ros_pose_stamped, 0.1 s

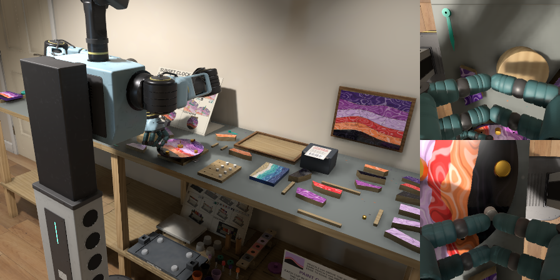R 345 32 40, -2 -23 -97, -100 -1 3, 1, tips 19 -7 109, 19 10 110, -19 6 108, -19 -6 108. L 395 236 127, 0 0 -100, 100 0 0, 0, tips 19 7 109, 19 -6 109, -19 -6 108, -19 7 108. Base. Camera -676 -919 649, 77 52 -38, 57 -82 4
right_pose: {position: {x: 0.3446, y: 0.0318, z: 0.0401}, orientation: {x: 0.708, y: -0.697, z: 0.073, w: 0.092}}
right_gripper: {position: 0.0014}
right_thumb: {thumb_x: 0.0186, thumb_y: -0.0073, thumb_z: 0.1086}
right_index: {index_x: 0.0186, index_y: 0.0103, index_z: 0.1099}
right_middle: {middle_x: -0.0186, middle_y: 0.0060, middle_z: 0.1077}
right_ring: {ring_x: -0.0186, ring_y: -0.0057, ring_z: 0.1080}
left_pose: {position: {x: 0.3948, y: 0.2356, z: 0.1268}, orientation: {x: -0.707, y: -0.708, z: 0.000, w: 0.001}}
left_gripper: {position: 0.0000}
left_thumb: {thumb_x: 0.0186, thumb_y: 0.0074, thumb_z: 0.1088}
left_index: {index_x: 0.0186, index_y: -0.0058, index_z: 0.1088}
left_middle: {middle_x: -0.0186, middle_y: -0.0064, middle_z: 0.1081}
left_ring: {ring_x: -0.0186, ring_y: 0.0067, ring_z: 0.1082}
base: {forward: 0.0000, left: 0.0000, turn_left: 0.000}

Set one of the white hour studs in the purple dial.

right_pose: {position: {x: 0.3456, y: 0.0318, z: 0.0516}, orientation: {x: 0.708, y: -0.697, z: 0.073, w: 0.092}}
right_gripper: {position: 0.0000}
right_thumb: {thumb_x: 0.0186, thumb_y: -0.0039, thumb_z: 0.1067}
right_index: {index_x: 0.0186, index_y: 0.0026, index_z: 0.1041}
right_middle: {middle_x: -0.0186, middle_y: 0.0015, middle_z: 0.1048}
right_ring: {ring_x: -0.0186, ring_y: -0.0011, ring_z: 0.1050}
left_pose: {position: {x: 0.3949, y: 0.2357, z: 0.1268}, orientation: {x: -0.707, y: -0.708, z: 0.000, w: 0.001}}
left_thumb: {thumb_x: 0.0185, thumb_y: 0.0067, thumb_z: 0.1076}
left_index: {index_x: 0.0186, index_y: -0.0041, index_z: 0.1077}
left_middle: {middle_x: -0.0186, middle_y: -0.0047, middle_z: 0.1078}
left_ring: {ring_x: -0.0186, ring_y: 0.0051, ring_z: 0.1071}
base: {forward: 0.0000, left: -0.0001, turn_left: 0.000}
